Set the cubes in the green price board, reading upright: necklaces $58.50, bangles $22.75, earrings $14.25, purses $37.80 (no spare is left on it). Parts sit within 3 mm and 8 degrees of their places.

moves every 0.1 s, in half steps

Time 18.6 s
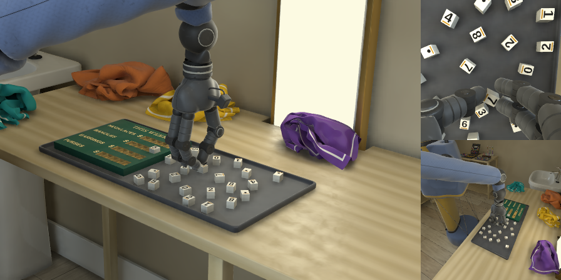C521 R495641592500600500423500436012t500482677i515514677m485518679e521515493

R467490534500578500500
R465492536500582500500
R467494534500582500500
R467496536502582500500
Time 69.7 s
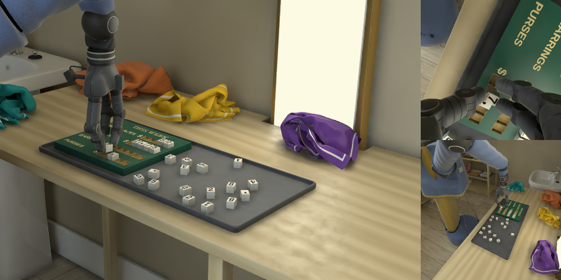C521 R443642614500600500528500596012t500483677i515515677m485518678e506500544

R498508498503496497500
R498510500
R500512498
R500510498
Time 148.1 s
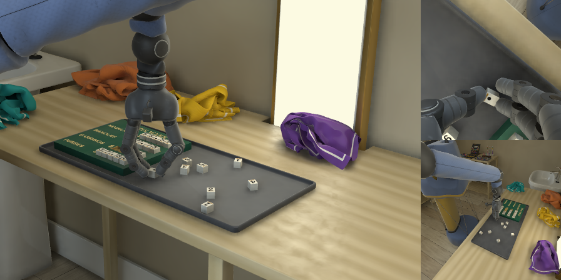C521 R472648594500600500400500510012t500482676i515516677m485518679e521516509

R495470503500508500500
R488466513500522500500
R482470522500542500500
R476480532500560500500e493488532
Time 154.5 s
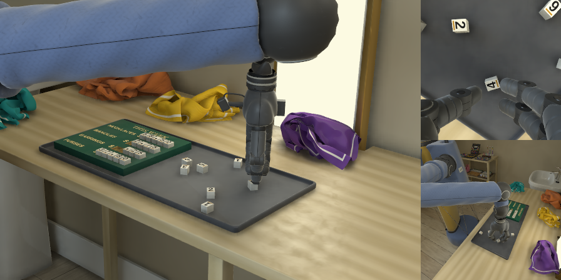C521 R527645584500600500508500600024t500476676i515522678m485523678e527543478

R500514500m500501500e498490502
R498516498e498490502
R498512498e498490502
R498506498500500500500e498488502
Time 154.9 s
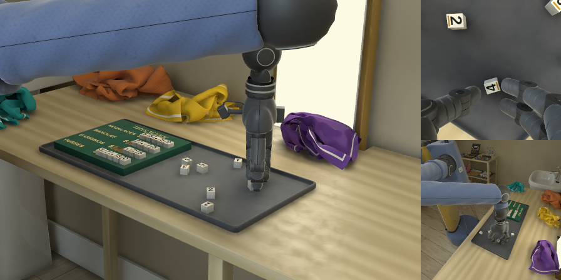C521 R528648584501600500508500600026t500475676i515523678m485523678e526539479

R496502499e499494504
hold
hold
hold
Rt500504500i500495500m500494500
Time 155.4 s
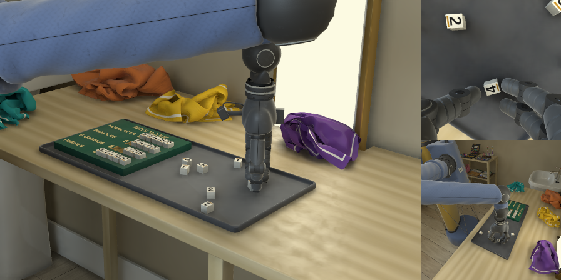C521 R527649584501600500508500600026t500475676i515523678m485523678e526538479

hold
Rt500504500i500495500m500494500
Rt500504500i500495500m500495500
Rt500504500i500496500
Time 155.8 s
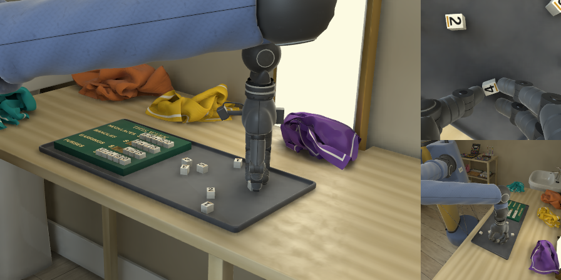C521 R527649584501600500508500600014t500480676i515517678m485516678e526538479

Rt500504500
Rt500501499i500498499m500498499
hold
R498496498t500502499i500496499m500497499
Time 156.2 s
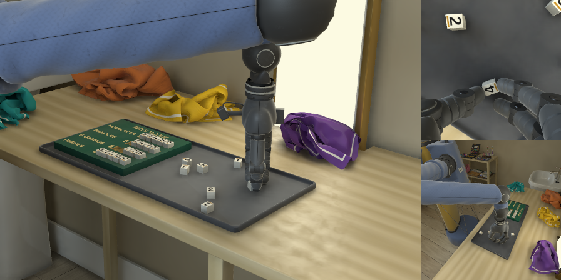C521 R527649584501600500508500600013t500480676i515517678m485514678e526538479

R498492498e498488502
R498484498e493468508
R498474500e489450507
R487468505500492500500e483432516
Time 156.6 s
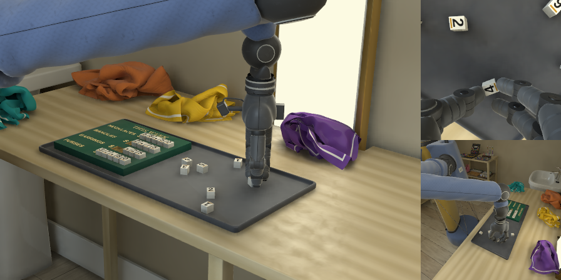C521 R527645585501600500508500600011t500481676i515517679m485512677e524531480

R470464515500476500500e477414528
R444470527500458500500e480428539
R423478540500440502500e486448548
R408488547500426502500
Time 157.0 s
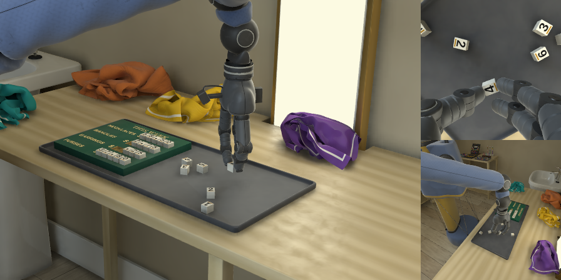C521 R514641592501600500472501596011t500481676i515517679m485512677e520514489

R395492554500416502500
R388494558500412502500
R386494558502412502500
R388496558502412502500
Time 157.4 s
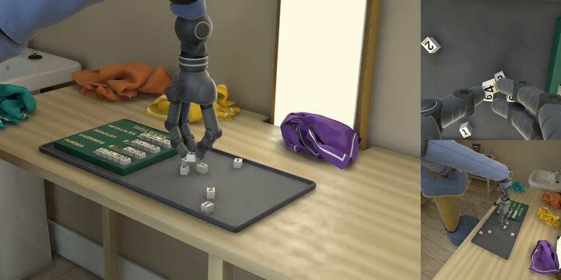C521 R491640604501600500419501559011t500481676i515517679m485512677e514502509

R388496558500410502500
R388496560500410502500
R386496560501412504500
R395498554501418504500e463480590
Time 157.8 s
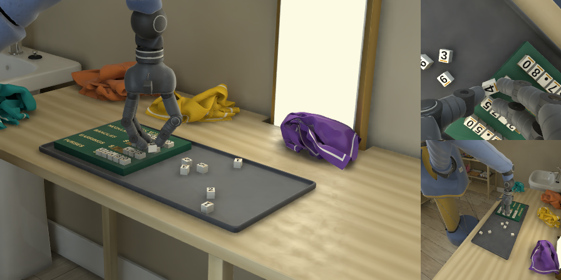C521 R467640616501600499400501497011t500481676i515517679m485512677e504491532

R408500547500426502500e484510575
R425502539502440502500e502530555
R445502529502456502500e510538537
R465500516500472502500e513532520
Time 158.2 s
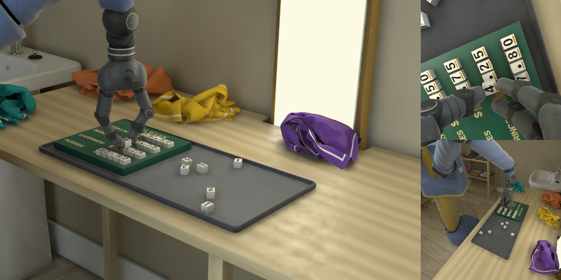C521 R452642624501600500410500457011t500481676i515517679m485512677e501494547

R483498506
hold
hold
hold
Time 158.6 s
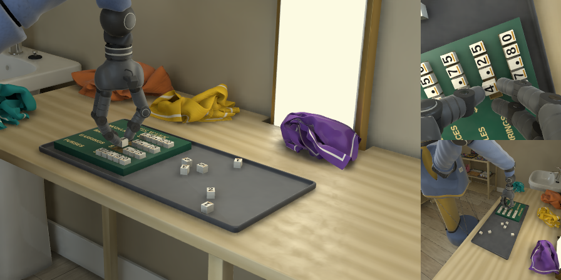C521 R451641624500600500411500455011t500481676i515517679m485512677e502496548

R498502500502504500500
R496508499502508500500
R496512499
R498512498
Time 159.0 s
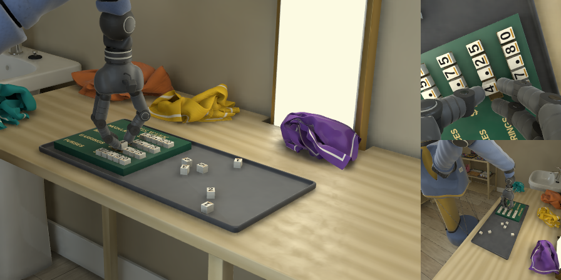C521 R451644625500600500409500458011t500481676i515517679m485512677e502497549

R498510498
R498506498
hold
hold
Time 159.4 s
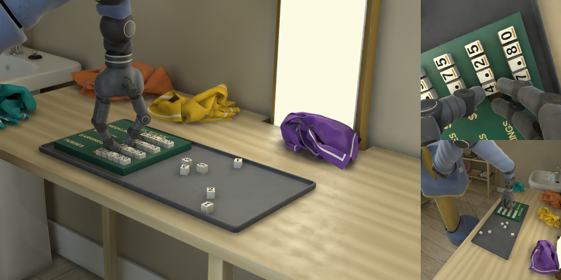C521 R451646625500600500409500458011t500481676i515517679m485512677e502498549

hold
Rt500501500i500498499
Rt500501500i500499500
Rt500498500i500502500m500502500
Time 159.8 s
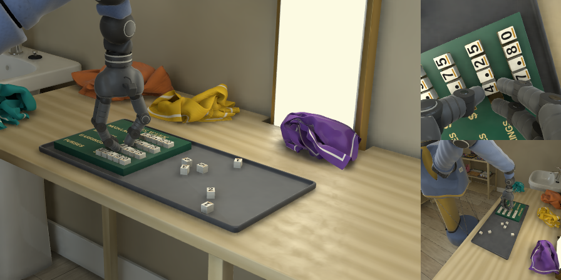C521 R451645625500600500409500458011t500480677i515517679m485512677e502498549

Rt500497500i500503500m500503500
Rt500496500i500504500m500505500
Ri500504500m500507500
Rt500499500m500506501
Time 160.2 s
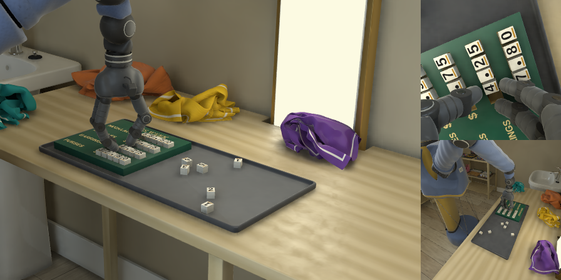C521 R451645625500600500409500458020t500476677i515521679m485518677e502498549

Rm500505501
R498496498
R498490498i500500499
R498482498
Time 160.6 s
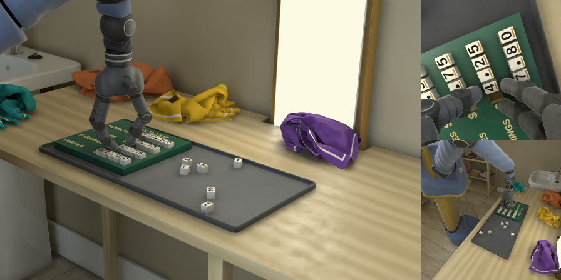C521 R451644625500600500409500458022t500476677i515522678m485521678e502497549

R498474498
R506476490500508500500
R519484475500520500500
R540490456500538500500
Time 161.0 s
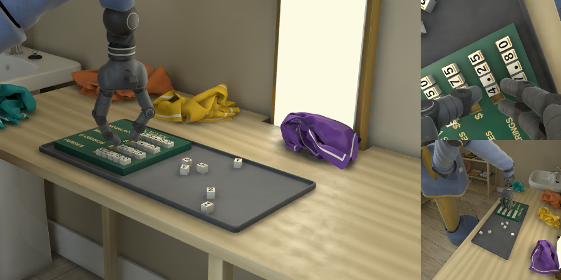C521 R454641621500600501405500468022t500476677i515522678m485521678e504496544

R558492438500554500500
R573494422500566500500e555544389
R579496413500574500500e556556375
R582498410498578498500e551562370
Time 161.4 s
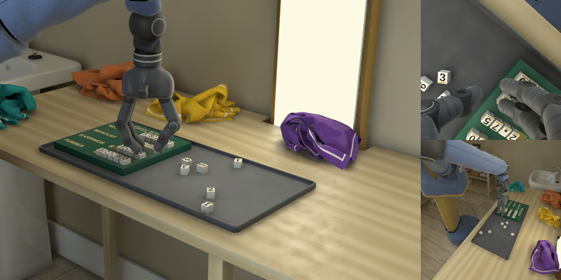C521 R469640607499600501401499511022t500476677i515522678m485521678e515504520

R584498410498578498500
R578498417498572498500
R566500428498564498500
R558502436497556497500
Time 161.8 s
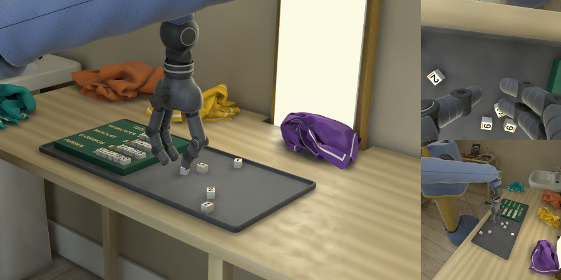C521 R487640588499600501424498565022t500476677i515522678m485521678e523521492

R548502446495546497500
R533502462498532498500
R525502474498522498500e509554465
R521504477497518497500e508554474
